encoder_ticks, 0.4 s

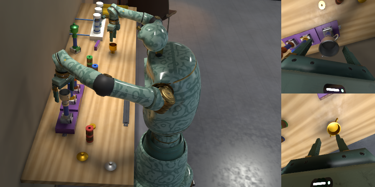R joints 118 96 -95 93 -133 123 -28, 380 -600 136, 0 0 -100, -31 -95 0, 50. L joints 134 22 -117 78 151 -100 48, 579 138 217, 0 1 -100, 51 86 1, 102. Torso joints 226. Base. Camera 289 1364 1259, -6 -77 -63, -100 0 9
3388,3144,961,3106,531,3444,1735,50,3571,2293,716,2937,3771,908,2596,102,226,0,0,2048

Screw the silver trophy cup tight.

3388,3144,962,3106,530,3445,1734,50,3574,2291,708,2935,3778,911,2877,102,226,0,0,2048
